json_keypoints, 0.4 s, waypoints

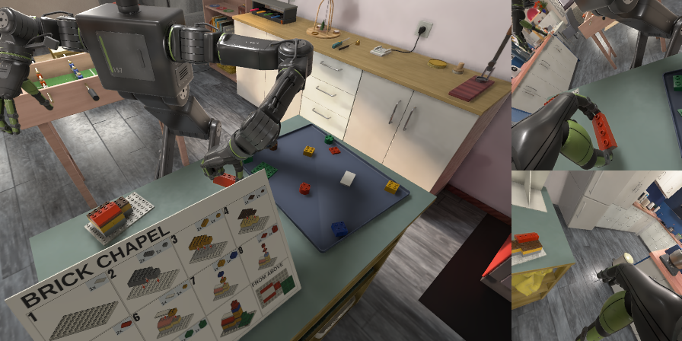R 379 -130 226, 0 0 -100, 100 0 0, 96, tips 15 -12 123, 21 106 124, 4 106 125, -13 107 122, -28 104 102. L 364 394 105, 0 0 -100, 19 98 0, 59, tips 15 -8 124, 24 -83 126, 6 -83 125, -10 -43 56, -22 -42 51. Base. Camera 859 588 626, -71 -16 -69, -22 98 1
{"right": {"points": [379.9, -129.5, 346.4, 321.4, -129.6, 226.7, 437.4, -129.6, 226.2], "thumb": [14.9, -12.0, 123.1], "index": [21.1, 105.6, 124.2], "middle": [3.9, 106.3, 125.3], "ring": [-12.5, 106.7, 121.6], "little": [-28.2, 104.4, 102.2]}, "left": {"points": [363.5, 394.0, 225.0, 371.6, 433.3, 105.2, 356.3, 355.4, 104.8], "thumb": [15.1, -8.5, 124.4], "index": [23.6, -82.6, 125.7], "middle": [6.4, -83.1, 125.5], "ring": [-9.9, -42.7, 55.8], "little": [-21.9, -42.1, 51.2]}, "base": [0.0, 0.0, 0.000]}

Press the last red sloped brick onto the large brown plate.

{"right": {"points": [379.7, -129.6, 346.5, 321.2, -129.6, 226.7, 437.2, -129.6, 226.3]}, "left": {"points": [377.6, 338.6, 228.1, 393.7, 365.9, 108.0, 362.9, 310.1, 108.1], "thumb": [16.1, -22.5, 123.4], "index": [23.1, -75.1, 124.7], "middle": [6.4, -77.2, 124.6], "ring": [-10.0, -42.4, 56.0], "little": [-21.5, -41.9, 51.6]}}
